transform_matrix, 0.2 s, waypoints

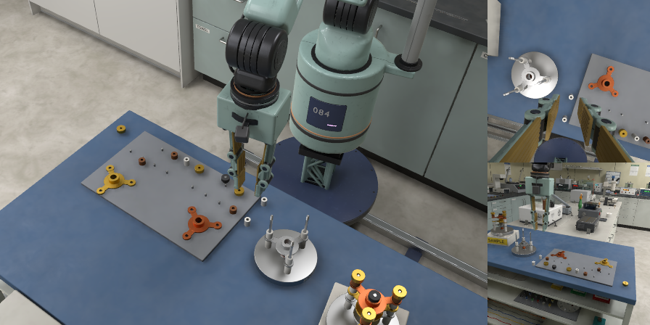R 795 -52 1046, 0 1 -100, -9 -100 -1, 36. Base. Camera 1555 172 1939, -65 -21 -73, -34 94 4
matrix: 0.996 -0.095 0.002 0.795 -0.095 -0.995 0.014 -0.052 0.001 -0.014 -1.000 1.046; gripper: 0.036
base: 0.000 0.000 0.000

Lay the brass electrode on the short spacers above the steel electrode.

matrix: 0.992 -0.129 -0.004 0.793 -0.129 -0.992 -0.002 -0.111 -0.004 0.002 -1.000 1.038
